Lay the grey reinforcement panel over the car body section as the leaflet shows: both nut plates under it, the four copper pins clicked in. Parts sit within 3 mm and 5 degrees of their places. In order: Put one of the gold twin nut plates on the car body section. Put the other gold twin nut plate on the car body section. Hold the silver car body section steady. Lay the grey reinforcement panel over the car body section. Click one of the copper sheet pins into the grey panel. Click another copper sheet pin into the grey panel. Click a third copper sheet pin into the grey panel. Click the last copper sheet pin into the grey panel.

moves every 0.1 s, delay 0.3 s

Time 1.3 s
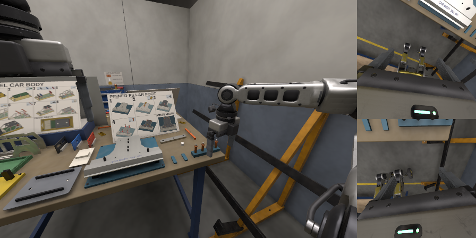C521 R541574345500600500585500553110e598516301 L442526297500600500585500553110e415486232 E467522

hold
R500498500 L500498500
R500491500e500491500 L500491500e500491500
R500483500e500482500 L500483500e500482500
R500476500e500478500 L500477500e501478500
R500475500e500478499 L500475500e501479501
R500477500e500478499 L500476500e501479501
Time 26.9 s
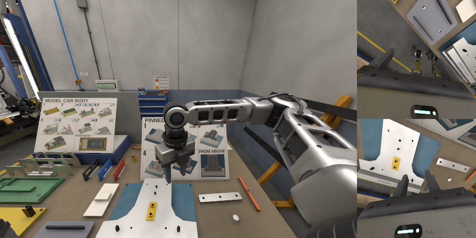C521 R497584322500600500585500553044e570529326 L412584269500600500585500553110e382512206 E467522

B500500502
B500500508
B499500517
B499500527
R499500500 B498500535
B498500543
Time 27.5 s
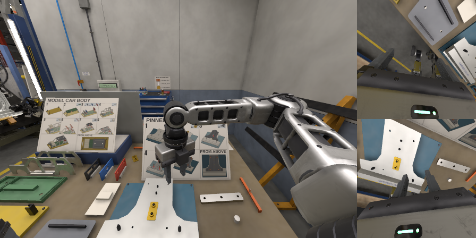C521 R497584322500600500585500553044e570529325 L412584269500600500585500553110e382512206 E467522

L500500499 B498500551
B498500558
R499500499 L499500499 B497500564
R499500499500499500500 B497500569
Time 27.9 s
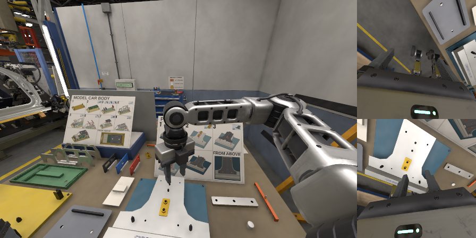C521 R497584322500600500585500553044e572529325 L412584269500600500585500553110e382512208 E467522

B497500574
B497499577
B497499579
B497500580
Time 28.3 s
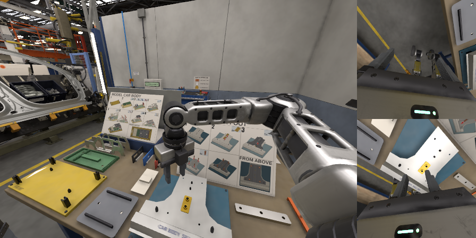C521 R497584322500600500584500554044e572529324 L412584269500600500585500553110e382512209 E467522

B497500581
B497500580
B497500578
B497500575
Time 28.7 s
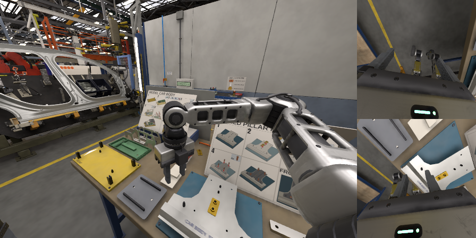C521 R497584322500600500584500554044e572529324 L412584269500600500585500553110e382512209 E467522

B497500571
B497500566
B497500560
B498500553
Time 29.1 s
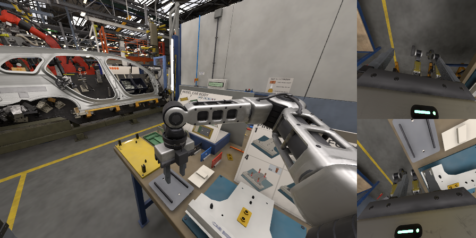C521 R497584322500600500584500554044e572529324 L412584269500600500585500553110e382512209 E467522

B498500546
R501500501 L500500501 B498500538
B499500530
B499500521
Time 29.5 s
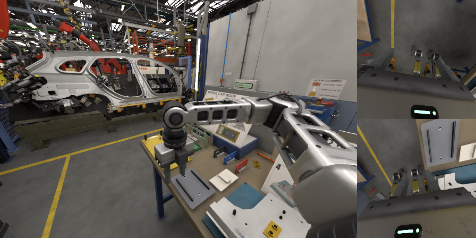C521 R497584322500600500584500554044e571529325 L412584269500600500585500553110e382512207 E467522

R500500500500501500500 B499500512
R501500500 L501500501 B501500504
B509500500
B520500500
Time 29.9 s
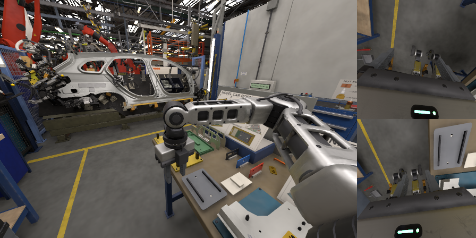C521 R497584322500600500585500553044e570529326 L412584269500600500585500553110e382512206 E467522

B531500500
B541500500
B550500500
B557500501
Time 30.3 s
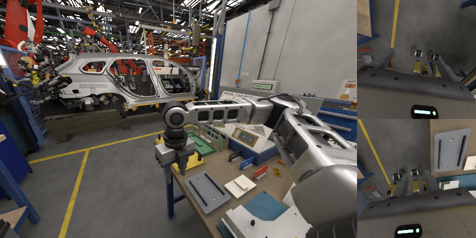C521 R497584322500600500585500553044e570529325 L412583269500600500585500553110e383512204 E467522

B561500501
B564500500
B565500500
B563500500
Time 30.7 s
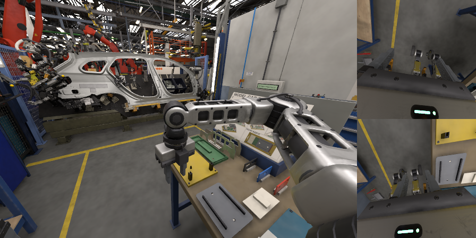C521 R497584322500600500585500553044e571529323 L412584269500600500585500553110e384512203 E467522

B560500500
B554500500
B547500501
B538500501
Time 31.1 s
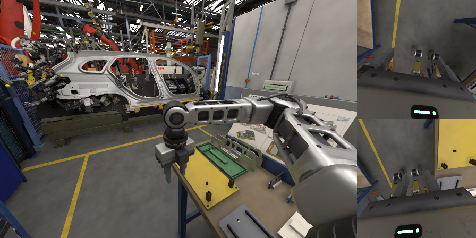C521 R497584322500600500585500553044e571529323 L412584269500600500585500553110e384512203 E467522

B528500500
B517500500
B507500499
B501500494
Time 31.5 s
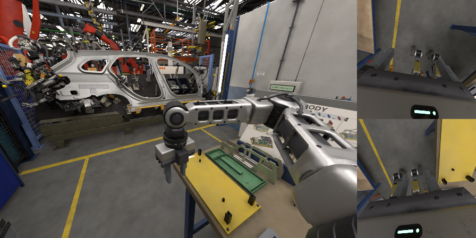C521 R497584322500600500585500553044e571529324 L412584269500600500585500553110e383512204 E467522

B501500485
B504500475
B506499466
L500500501 B508499457
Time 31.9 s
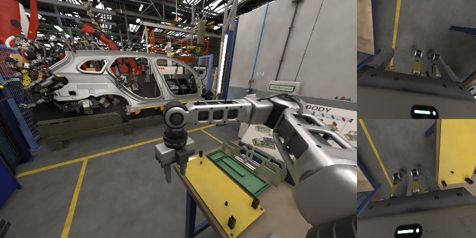C521 R497584322500600500585500553044e569529327 L412584269500600500585500553110e382512205 E467522

R501500500 B509500448
R501500500 B510500441
L500500501 B511499435
R501500500 B512499430
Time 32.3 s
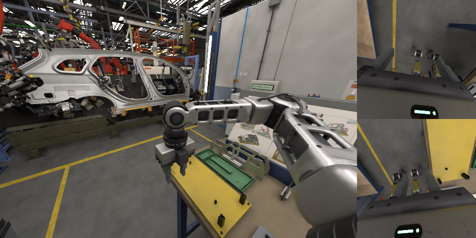C521 R497584322500600500585500553044e568529327 L412583269500600500585500553110e383512203 E467522

B512499425
B513499423
B513499421
B513499421
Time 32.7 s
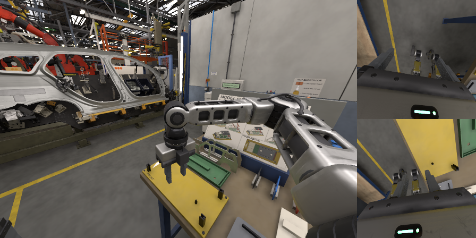C521 R498584322500600500585500553044e567529327 L412583269500600500585500553110e383512202 E467522

B513499421
B512499424
B512500427
B511500432
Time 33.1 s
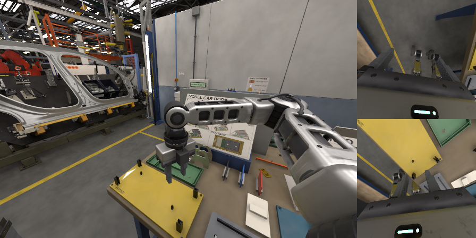C521 R498584322500600500585500553044e567529327 L413583269500600500585500553110e383512202 E467522

B510499438
B509499445
B508500452
B506500460
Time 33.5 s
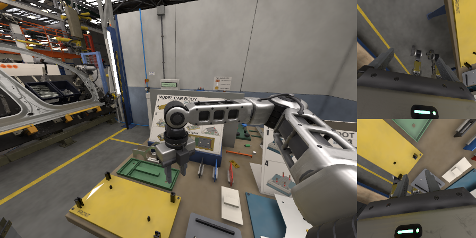C521 R498584322500600500585500553044e568529327 L413583269500600500585500553110e383512203 E467522

B505500469
R500500500 L500500499 B504500479
R499500500 B502500489
hold
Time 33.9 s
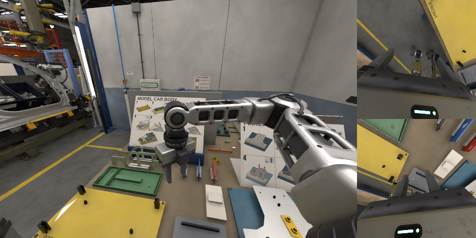C521 R498584322500600500585500553044e569529326 L413583269500600500585500553110e383512204 E467522

L500500499
hold
hold
hold
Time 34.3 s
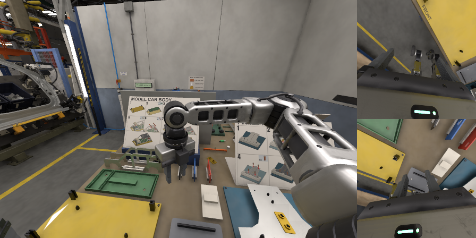C521 R497584322500600500585500553044e570529326 L412583269500600500585500553110e382512206 E467522

R512503506500501500500
R525507512500502500500
R536511517500503500500
R542513521500503500500
R544513522500503500500
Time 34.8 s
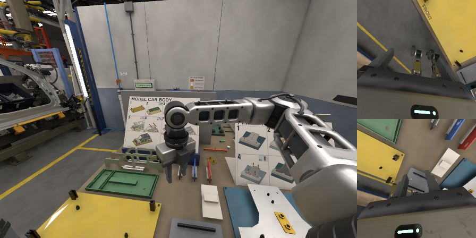C521 R499584323500600500585500552044e572530325 L412584269500600500585500553110e383512206 E467522

R544513523500504499500
R541512525500503499500
R538512528500503500500
R534511531
